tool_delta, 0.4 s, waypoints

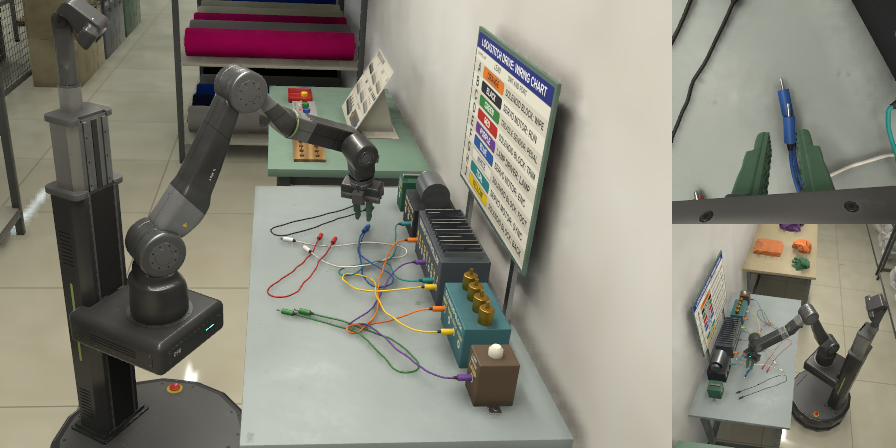R 119 859 1852, 11 95 29, 94 0 -34, 22. Base. Camera 921, 2 43 90, 100 -5 0

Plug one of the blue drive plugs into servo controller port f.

R492505537499511503500 B500500500
